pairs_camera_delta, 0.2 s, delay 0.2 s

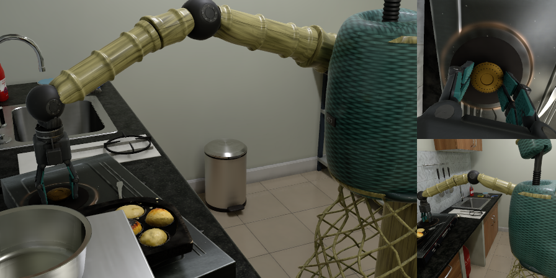R -372 130 1289, 2 92 38, 93 -15 33, 60. Base. Camera 740, -1 -92 -39

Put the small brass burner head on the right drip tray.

position x=+1 y=+3 z=+1 grip=-12 | base forward=+0 left=+0 turn_left=+0.0
